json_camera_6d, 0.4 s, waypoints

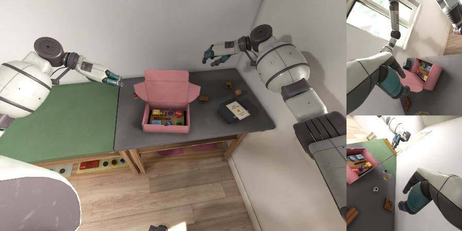R 195 -287 798, -32 19 93, -94 -19 -29, 15, tips 22 33 153, 23 83 154, 9 54 93. L -261 -146 687, 43 19 88, -86 -20 46, 15, tips 21 -33 153, 23 -83 155, 9 -54 93. Base. Camera 710, 0 -61 -79
{"right": {"position": [0.195, -0.287, 0.798], "rotation": [-0.122, 0.964, -0.236, -0.939, -0.189, -0.289], "gripper": 0.015, "thumb": [0.022, 0.033, 0.153], "index": [0.023, 0.083, 0.154], "middle": [0.009, 0.054, 0.093]}, "left": {"position": [-0.261, -0.146, 0.687], "rotation": [-0.264, 0.961, -0.079, -0.864, -0.199, 0.462], "gripper": 0.015, "thumb": [0.021, -0.033, 0.153], "index": [0.023, -0.083, 0.155], "middle": [0.009, -0.054, 0.093]}, "base": [0.000, 0.000, 0.000]}

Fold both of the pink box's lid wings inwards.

{"right": {"position": [0.187, -0.259, 0.772], "rotation": [0.280, 0.958, -0.052, -0.848, 0.222, -0.482], "gripper": 0.015, "thumb": [0.022, 0.033, 0.153], "index": [0.023, 0.083, 0.154], "middle": [0.009, 0.055, 0.093]}, "left": {"position": [-0.244, -0.167, 0.702], "rotation": [-0.593, 0.788, 0.167, -0.597, -0.569, 0.566], "gripper": 0.016, "thumb": [0.022, -0.033, 0.153], "index": [0.022, -0.084, 0.155], "middle": [0.009, -0.054, 0.092]}, "base": [0.000, 0.000, 0.000]}
